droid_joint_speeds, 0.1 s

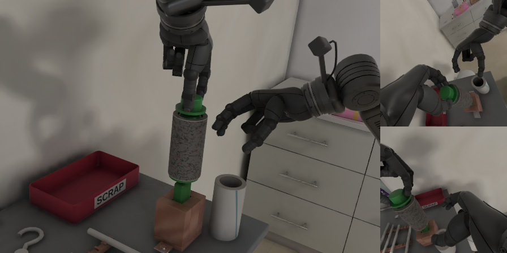R joints 36 19 -46 126 4 -83 98, 478 5 888, 32 67 -67, 90 -43 0, 69, tips 15 5 125, 24 89 126, 6 89 125, -10 40 66, -22 39 60. L joints 134 31 -136 95 -35 34 144, 519 90 966, 0 0 -100, -41 91 0, 29, tips 16 -24 124, 24 -68 125, 5 -68 125, -10 -43 56, -22 -42 51. Torso joints 226. Base. Camera 164 641 1188, 50 -78 -38, -82 -57 10

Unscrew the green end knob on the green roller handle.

[0.00, 0.00, 0.00, 0.00, 0.00, 0.00, 0.00, 0.28, 0.000, 0.000, 0.000, 0.000, 0.000, 0.000, 0.000, 0.000, 0.000, 0.000, 0.000, 0.000, 0.000, 0.000, 0.000, -0.75, -0.03, 0.88, -0.87, 0.23, 1.46, -1.80, 0.68, 0.002, 0.014, 0.001, 0.003, -0.020, -0.001, 0.000, 0.000, 0.000, 0.000, 0.000, 0.000, 0.000, 0.000, 0.000, 0.000, 0.000, 0.000, 0.00]
